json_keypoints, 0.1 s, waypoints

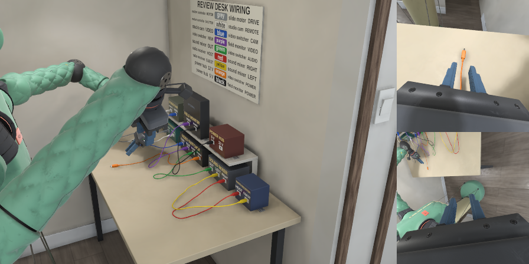R 437 -566 546, 8 52 -85, 16 -85 -50, 30. L 616 331 77, -70 14 -71, 19 98 0, 28. Base. Camera 199 -1352 890, 40 83 -39, 90 -44 -1
{"right": {"points": [427.1, -628.6, 648.0, 433.2, -545.2, 558.4, 440.9, -587.6, 533.3]}, "left": {"points": [699.1, 314.5, 162.0, 620.2, 354.4, 77.4, 611.0, 307.5, 77.4]}, "base": [0.0, 0.0, 0.000]}

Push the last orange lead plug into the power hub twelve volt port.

{"right": {"points": [426.6, -627.2, 648.8, 432.8, -544.9, 558.2, 440.3, -587.7, 533.6]}, "left": {"points": [695.5, 316.3, 160.0, 616.6, 356.1, 75.4, 607.4, 309.2, 75.4]}}
